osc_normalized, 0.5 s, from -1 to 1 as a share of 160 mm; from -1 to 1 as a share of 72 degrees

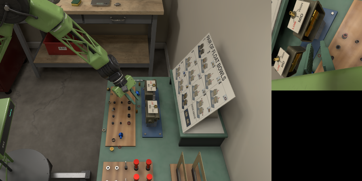R 889 -40 995, 51 -39 -77, -82 -49 -30, 20. Base. Camera 740 -722 1866, 14 65 -75, 98 -20 1

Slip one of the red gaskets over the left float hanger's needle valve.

[-0.219, -0.155, -0.264, -0.131, 0.147, -0.490, 0.62, 0.000, 0.000, 0.000]
